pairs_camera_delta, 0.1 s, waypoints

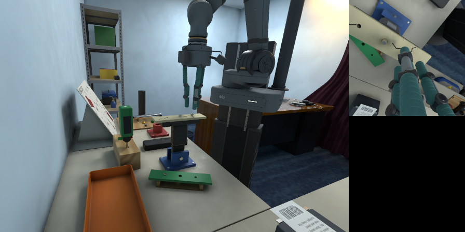R 69 -43 623, -4 96 28, -18 -29 94, 29. Base. Camera 1169, 5 -96 -28

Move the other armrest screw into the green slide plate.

position x=-1 y=+21 z=+6 rotation rx=+0.1 ry=-0.1 rz=-0.2 | base forward=+0 left=+0 turn_left=+0.0
